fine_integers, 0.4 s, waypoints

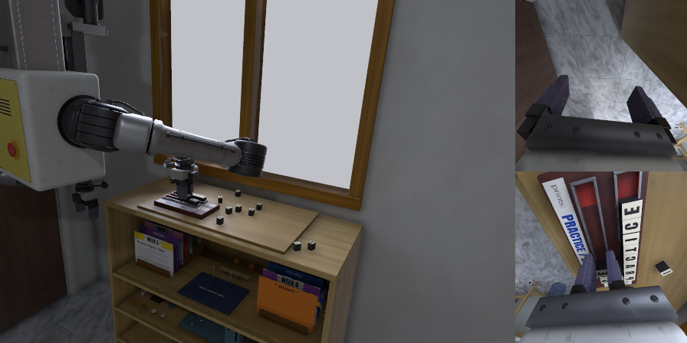R 405 -114 868, 0 0 -100, 99 13 0, 19. L 278 353 694, 0 0 -100, 0 -100 0, 94. Base. Camera -394 -975 1326, 79 54 -29, 58 -81 6
40502,-11364,86833,20720,23561,-30,1888,27769,35254,69390,-31414,-11,1,9400,0,0,0

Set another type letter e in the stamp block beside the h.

40517,-11382,86433,20620,23649,-28,0,27770,35254,69370,-31414,-14,0,9400,2,-2,1
